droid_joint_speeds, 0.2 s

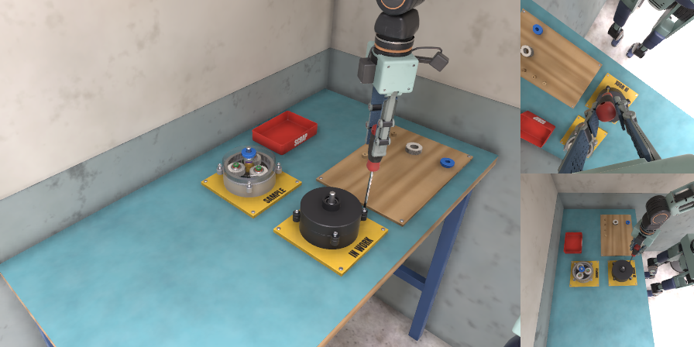R joints -10 11 -6 112 1 57 133, 445 32 1100, 1 0 -100, -77 64 0, 32. Torso joints 417. Base. Camera 83 720 1583, 56 -57 -60, -72 -70 -1

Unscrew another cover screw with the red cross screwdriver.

[0.00, -0.01, 0.00, 0.04, 0.00, -0.04, 0.05, 1.00, 0.000, 0.000, 0.000, 0.00]
